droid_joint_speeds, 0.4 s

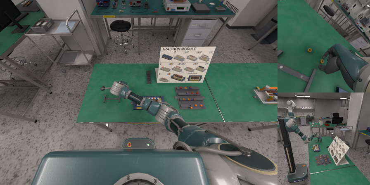R joints 33 0 -63 79 -3 -77 64, 523 147 20, 1 0 -100, 100 1 1, 14, tips 15 26 125, 15 67 125, 7 44 74, -10 41 65, -22 39 59. Torso joints 786. Base. Head 0 60. Camera 120 -1 690, 50 0 -87, 0 -100 0

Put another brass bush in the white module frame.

[0.00, 0.00, 0.00, 0.00, 0.00, 0.00, 0.00, 0.95, 0.000, 0.018, 0.000, 0.000, -0.013, 0.000, 0.000, 0.000, 0.000, 0.000, 0.000, 0.000, 0.000, 0.000, 0.000, 0.000, 0.000, 0.000, 0.000, 0.00, 0.00]
